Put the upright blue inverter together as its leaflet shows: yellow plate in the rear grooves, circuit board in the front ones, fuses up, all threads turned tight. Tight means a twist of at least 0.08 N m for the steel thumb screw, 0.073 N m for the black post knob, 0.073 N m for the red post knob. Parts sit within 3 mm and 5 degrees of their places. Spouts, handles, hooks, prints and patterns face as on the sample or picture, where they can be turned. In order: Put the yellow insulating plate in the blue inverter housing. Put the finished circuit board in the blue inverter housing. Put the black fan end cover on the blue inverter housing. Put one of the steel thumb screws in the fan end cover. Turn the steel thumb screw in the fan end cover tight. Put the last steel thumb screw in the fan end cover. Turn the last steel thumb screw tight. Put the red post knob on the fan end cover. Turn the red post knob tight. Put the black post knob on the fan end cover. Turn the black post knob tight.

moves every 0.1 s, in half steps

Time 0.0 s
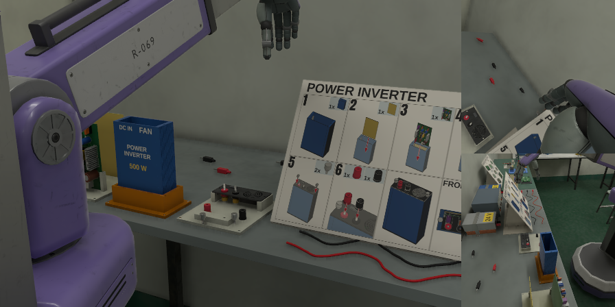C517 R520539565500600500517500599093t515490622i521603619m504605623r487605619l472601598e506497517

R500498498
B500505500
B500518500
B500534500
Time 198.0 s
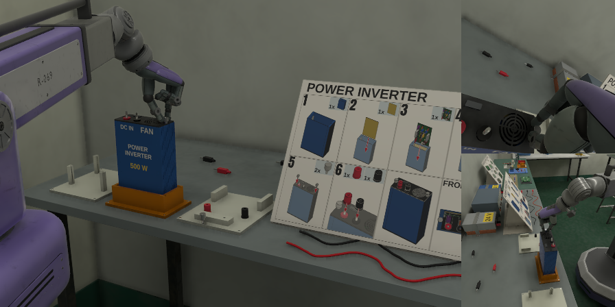C517 R462577583500600500580500560000t512539621i517559622m507532570r492529564l483531556e438529539

R502498498500508500500
R502498496500508500500
R502498496500506500500
R502498496500506500500
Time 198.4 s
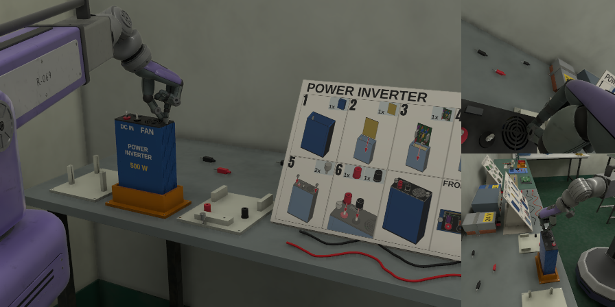C517 R462577583500600500583500556000t520546619i517554620m507532570r492529564l483531556e437529540

R502498498500506500500t500524487i505474487
R502498498500508500500
R502498496500508500500t496495503i500501500m499504517r499502514l499501515
R502498496500506500500t496498503i500498500
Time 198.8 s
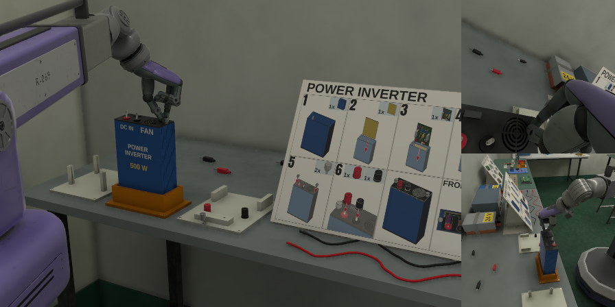C517 R462577583500600500586500551000t519544621i517555621m506534578r491529573l482531564e437529541

R504498496500510500500i500499500
R502498498500514500500t498506498i501495499m500501504r500501501l500501503
R502500498500512500500t499519491i503482493m501499498r500499496l501500498
R502500498500506500500t501529483i505471486m501498496l502499496
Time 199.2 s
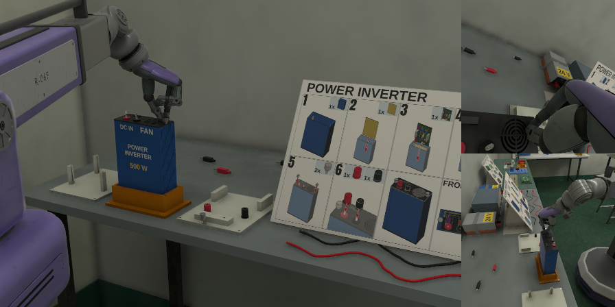C517 R462577583500600500589500545000t519545621i519555621m506536584r491531576l482531568e436529542

Rt501529483i504471485m501498496r500499496
R502498496m500498496r500499496l502500496
Ri505472485m500498496r500499496l502500496
Rm500498496r500499496l501500496
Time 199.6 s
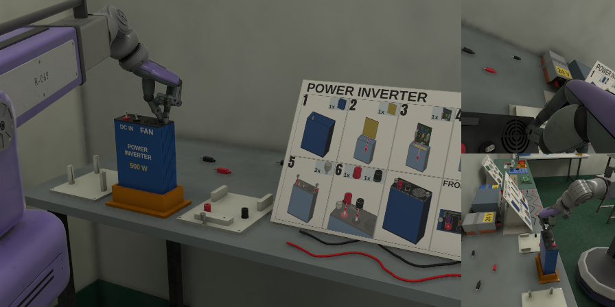C517 R462577583500600500590500544000t519545622i517553620m506534582r491529572l484531562e436529543

Rm500499496r500499496l501499496
R502496498m501499496r500499496l500500497
R502494498m501499496r500499496l500500497
R500490498m501499496r500499496
R500484500m500499496r500500496l500501498
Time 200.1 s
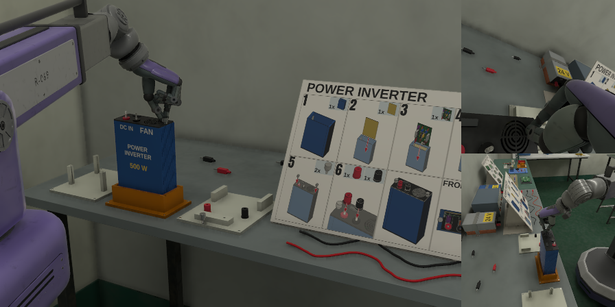C517 R462577584500600500590500544000t519545622i517553620m507534580r492528568l483530558e435528543

R500482500500496500500m500499496
R502484498500488500500m500499497
R502488498500478500500t499522488i504480491m500499499r500500501l500500502
R502492496500470500500t497502496i501498499m500501504r500501506l501499506
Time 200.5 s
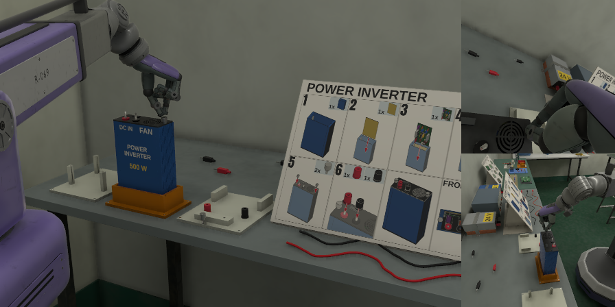C517 R462574584500600500586500551000t519545622i517553620m506534578r492528566l483531557e436526542

R504494496500464500500t496484500i498514502m500501506r500501506l500501511
R502498496502460500500t497481501i498516503m500501506r500503510l499501507
R502498498502460500500m500501505r500503505l499501504
R502498498500462500500m500501503r500501503l500500502
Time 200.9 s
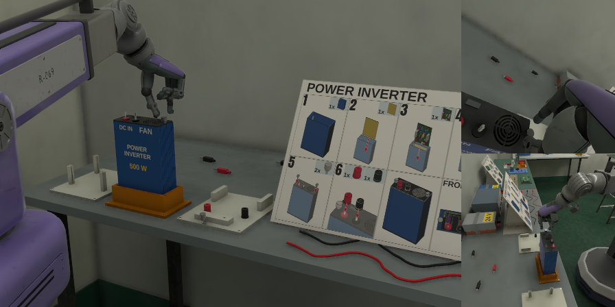C517 R462574584501600500570499571009t515528622i515568623m506535584r492531576l482532566e441526536

R504496496500462500500m500501502r500500502l500501505
R502496496500460502500
R502498496500460502500m500501501
R502498498500462500500
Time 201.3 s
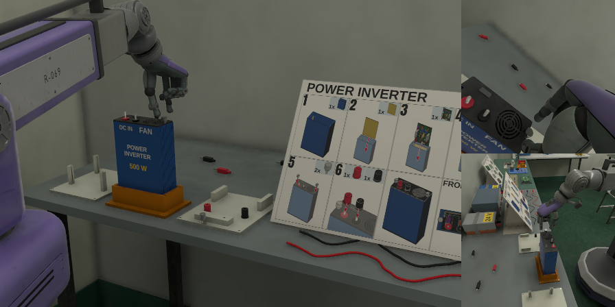C517 R463574583500600500548500588013t515525622i515570623m506536586r492531578l482532570e446526533

R502498498500466500500
R502498496500472500500
R502498496500480502500
R502498498500488502500
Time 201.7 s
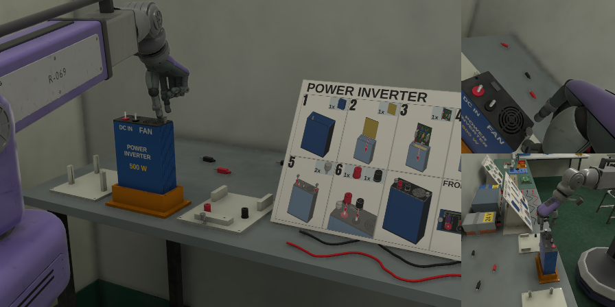C517 R463574583501600500529500596013t515525622i515570623m506536587r492531579l482532570e451526531

hold
R500498498500498500500
hold
hold
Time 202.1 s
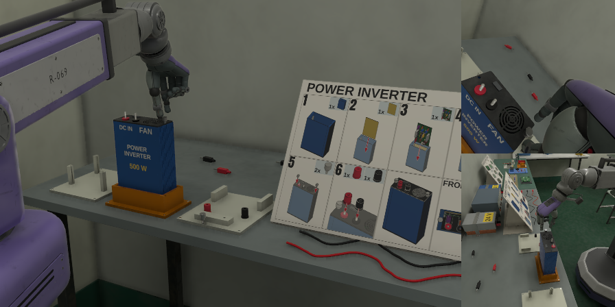C517 R463573583500600500527500596013t515525622i515570623m506536587r492531579l482532570e452526531

R502498498
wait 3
R500502498
R500506498
R500512498
R500516498
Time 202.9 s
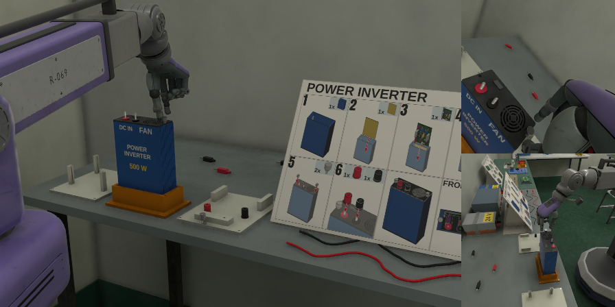C517 R463575583500600500527500596013t515525622i515570623m506536587r492531579l482532570e452527531

R500514498
R500508498502500502500
hold
hold
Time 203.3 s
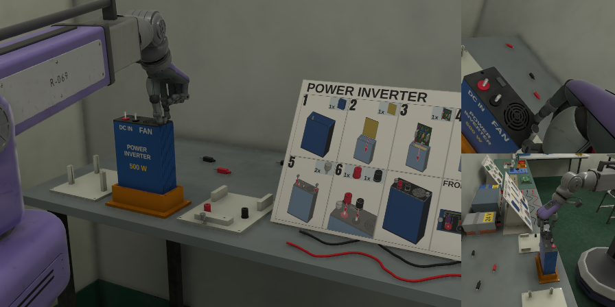C517 R462577583500600500527500596013t515525622i515570623m506536587r492531579l482532570e452529531

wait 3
Rt500504500i500494500
Rt500506500i501492499
hold
Rt500505500
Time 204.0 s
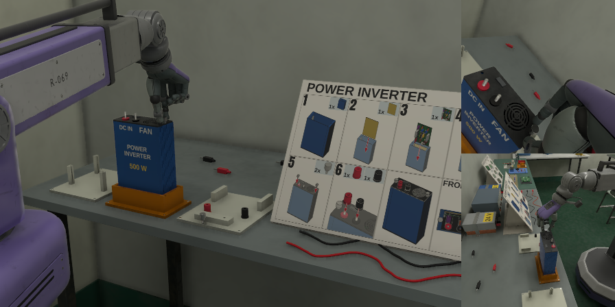C517 R462577583500600500527500596004t515530622i516563622m506536587r492531579l482532570e452529531

Rt500505500i500501500
Rt500505500
Rt500505500
Rt500505500
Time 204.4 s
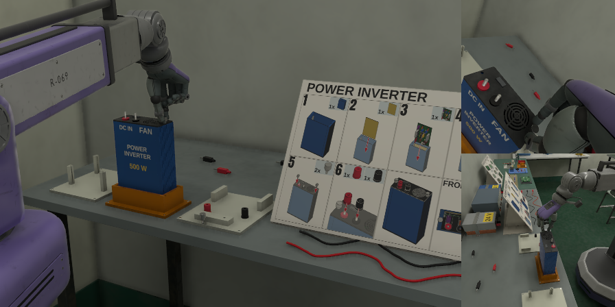C517 R462577583500600500527500596000t515536622i516564622m506536587r492531579l482532570e452529531

Rt500503500i500501501
Rt500504498r500500499
Rt501513494i501491498m500499497r500499497l501499498
Rt503523488i503479493m500498496r500499496l501499496
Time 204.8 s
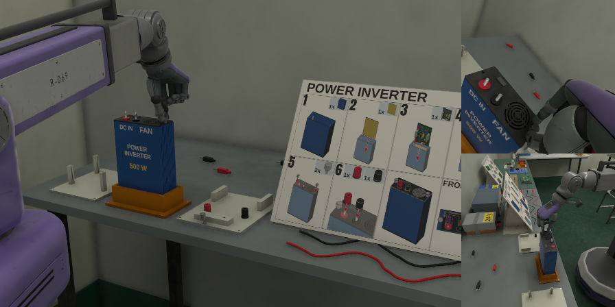C517 R462577583500600500527500596000t515539621i516563622m506536586r492531578l482532570e452529531

Rt504527485i504473490m500498496r500499496
Rm500498496r500499496l501499496
Rm500498496r500499496l501500496
Rm500498496r500499496l501500496
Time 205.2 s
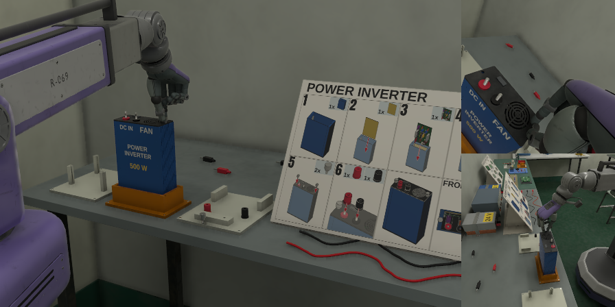C517 R463577583500600500527500596000t515541621i519561622m506535582r492529573l483531564e452529531

Rt503519491i500483494m500499496r500499496l501500496
Rt502510496i498492498m501499496r500499496l501500496
Rm501499496r500499496l501500496
Rm500499496r500499496l500500497
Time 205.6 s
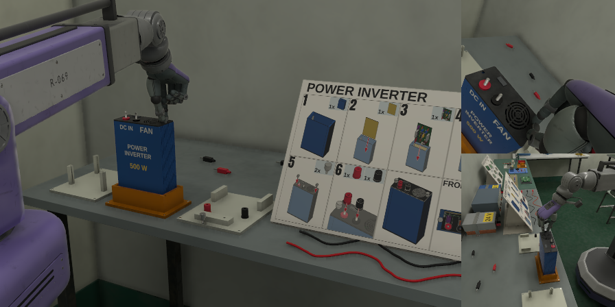C517 R462577583500600500527500596000t515540621i517563622m507534579r492528568l484531559e452529531

Rm500499496r500500496
Rt503513495i501489497m500499496
Rm500499496
Rt503514494i501489497m500499496r500501498
hold
Rt503515494i501488497m500500497r500501498
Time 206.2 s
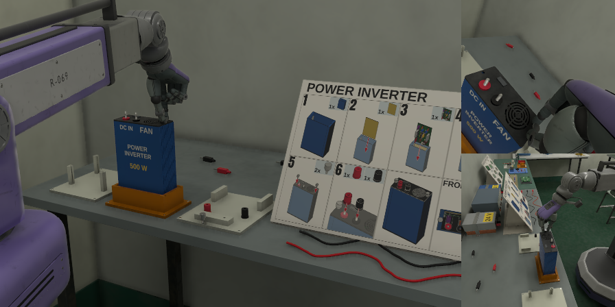C517 R462577583500600500527500596000t515540621i516562622m507532571r492529565l483531557e452529531

Rt503516494i502487497
Rt503516493i502486496r499500498
Rt503516493i502485496
R502500498500504500500t503517492i502484495
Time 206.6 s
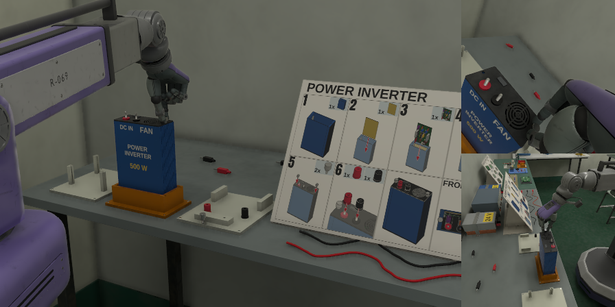C517 R462577583500600500527500596000t515540621i516562622m507532570r492529564l483531557e452529531

R502498498500512500500t504518492
R502498500500518500500i503483495
R500498500500520500500t504519491
R500498498500520500500t504520491i503482495
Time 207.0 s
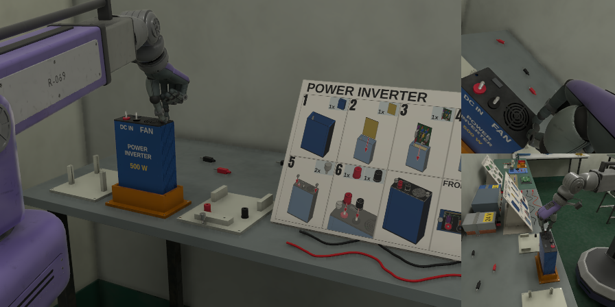C517 R462577583500600500538500592000t514540621i517562622m507532570r492529564l483531556e449529531

R500498498500520500500i502481494
R500498500500520498500t505521490
R502498500500520498500i503480494
R502498498500520500500t507525487i504478492
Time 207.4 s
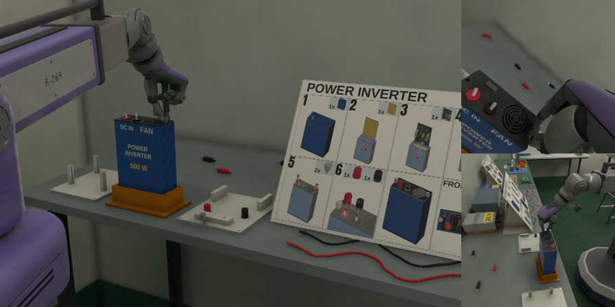C517 R462577583500600500551500586000t513540621i517562622m507532570r492529564l483531556e446529533

R502498498500520500500t508527485i504475491
R500498498500520500500t508529484i503473489
R500498498500520500500
R502498498500516500500
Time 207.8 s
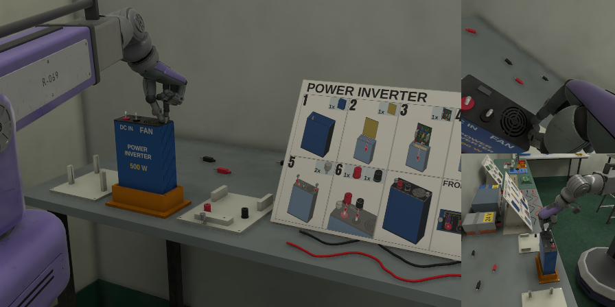C517 R462577583500600500562500578000t513540621i518561622m507532570r492529564l483531556e443529534

Rt509529484
hold
hold
R502498500500504500500t510529483i502474490
R502498500500512500500
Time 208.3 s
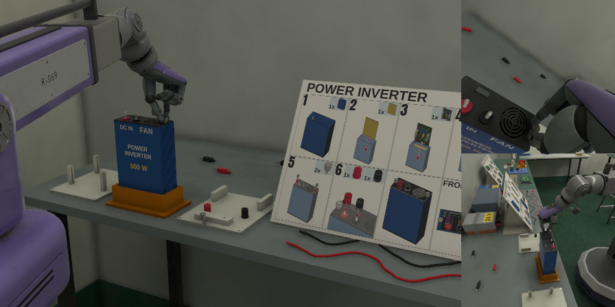C517 R462577583500600500564500577000t513540621i518561622m507532570r492529564l483531556e442529535

R502498498500518500500
R502498498500520500500
R502498498500520500500
R502498498500520500500
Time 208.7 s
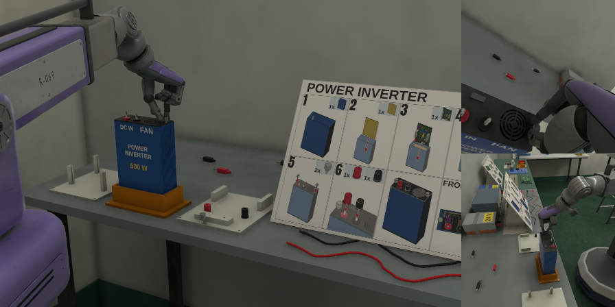C517 R462577583500600500574500568000t514541621i518561622m507532570r492529564l483531556e440529537

R502498498500520500500t511528484
R502498498500520500500
R502498498500500500500
hold
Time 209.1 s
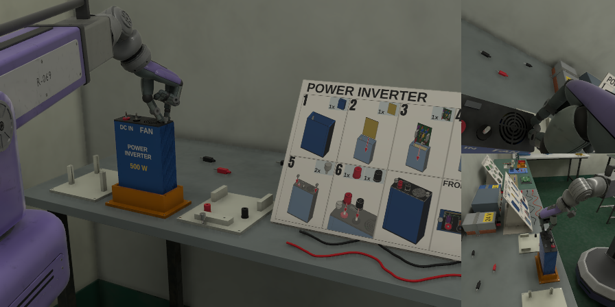C517 R462577583500600500580500560000t513541621i518561622m507532570r492529564l483531556e438529539

Rt512529483
hold
hold
Rt511528484
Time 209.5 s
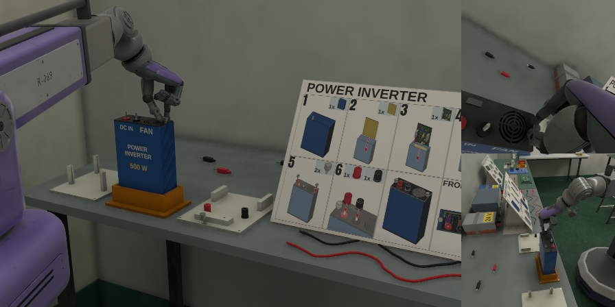C517 R462577583500600500578500562000t515541621i518561622m507532570r492529564l483531556e438529538

Rt505514494i500488497r500500499
Rt499500500i500501500r501500500
Rt493489503i500507501m500501505r500500503l500499504
Rt493485503i499509502m500502509l500500505
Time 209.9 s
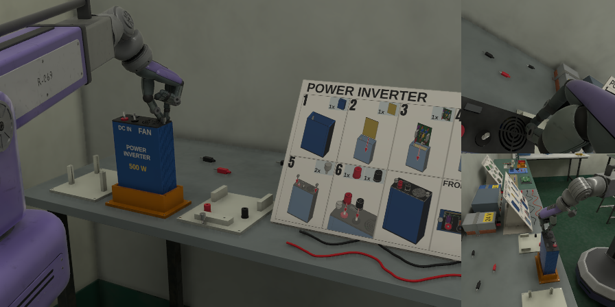C517 R462577583500600500578500562000t520544620i518560622m507533571r493528565l483531557e438529538

Rt494484502i498509501m500502509r499502506l500499506
Rt494480501i498509500m500502508r499502506l500501508
Rt494481501m500502507r500501504l500501506
Rt497491500i499502500m500502506r500501503l500501504
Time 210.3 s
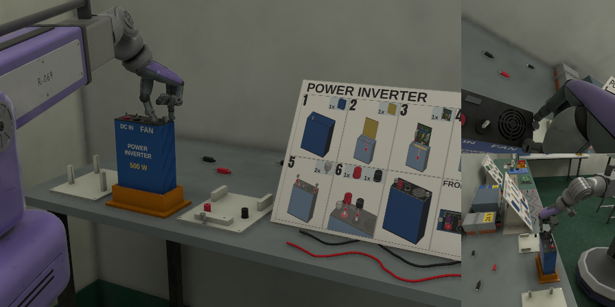C517 R462577583500600500578500562015t514523622i516571623m507535582r492530573l482531565e438529538

Rt500499500r500501503
Rt502504500i500498500m500500502l500501502
Ri500499500r499500502l500501502
Rt501503500r500500502l500501502
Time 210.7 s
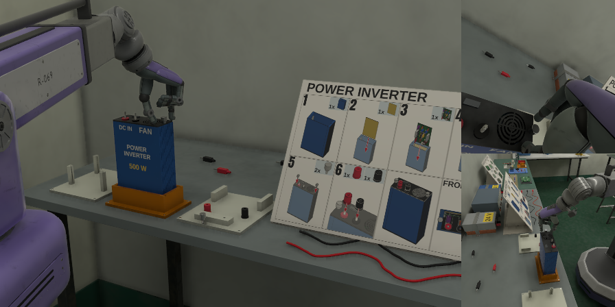C517 R462577583500600500578500562014t515524622i515570623m507536586r491531576l482532568e438529538

Rl500501502
Rr500500501l500501502
hold
Rm499500501
R500498498500496500500
R502498498500492500500
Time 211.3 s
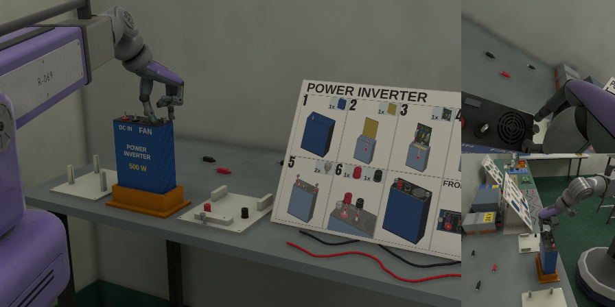C517 R462577583500600500577500564013t515525622i515570623m506536587r491531578l482533570e438529538

R502498498500484500500
R502498498500476500500
R502498498500468500500
R502498496500464500500
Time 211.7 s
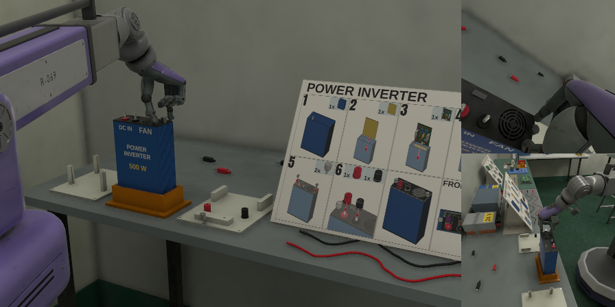C517 R462577583500600500565500576013t515525622i515570623m506536587r491531578l482533570e441529535

R502498496502462500500
R502498498502462502500
R504498498500464502500
R502498498500466500500
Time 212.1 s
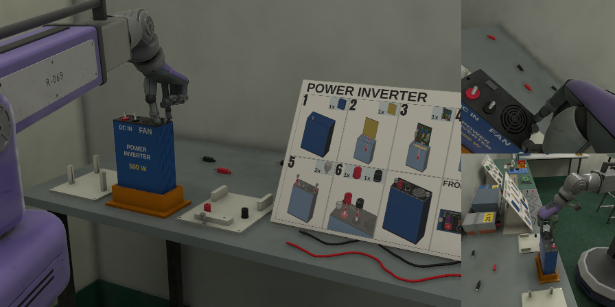C517 R462577583500600500543500590013t515525622i515570623m506536587r491531578l482533570e447529532

R502498498500470500500
R502498498500474500500
R502498498500482502500
R500498498500490502500
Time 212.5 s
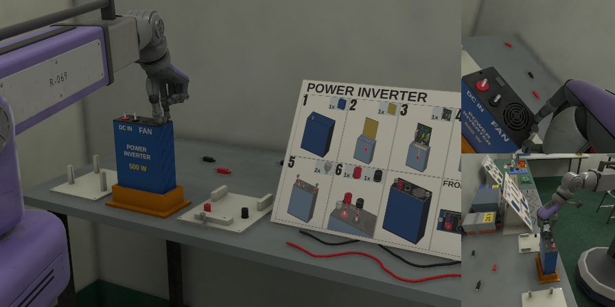C517 R462577583500600500528500596013t515525622i515570623m506536587r491531578l482533570e451529531

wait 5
Rt500499500i500501500
R502500498
hold
hold
Rt500502500i500495499
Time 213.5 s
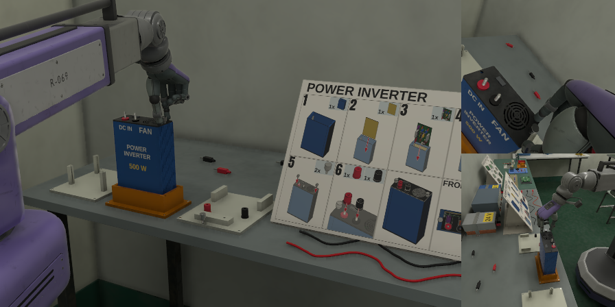C517 R462577583500600500527500596014t515524622i515571623m506536587r491531578l482533570e452529531

Rt500505500i500492499
Ri500494499
Rt500504500i500499500
Rt500504500
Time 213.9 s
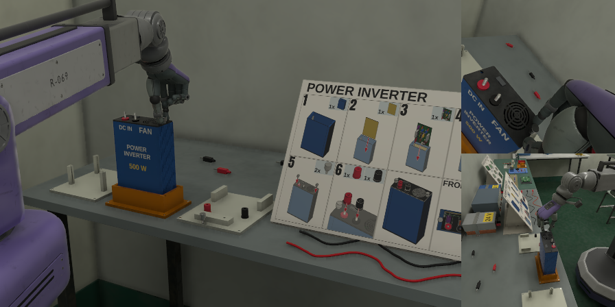C517 R462577583500600500527500596006t515529622i516564622m506536587r491531578l482533570e452529531

Rt500504500
Rt500504500i500499500
Rt500504500
Rt500504500i500498500
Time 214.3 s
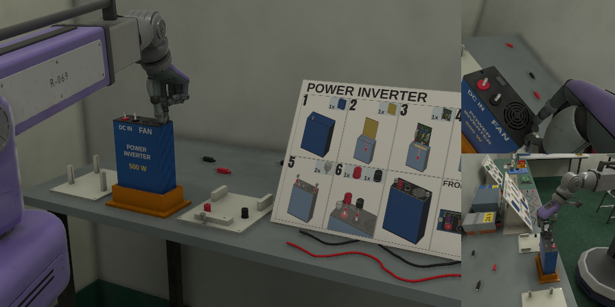C517 R462577583500600500527500596001t515534622i516564623m506536587r491531578l482533570e452529531

Rt500504500i501496499
Rt500504500i501495499
Rt500504500i500499500
Rt501506497i500498499m501500499r500500499
Rt502517492i502485496m501499496r500499496l501499497
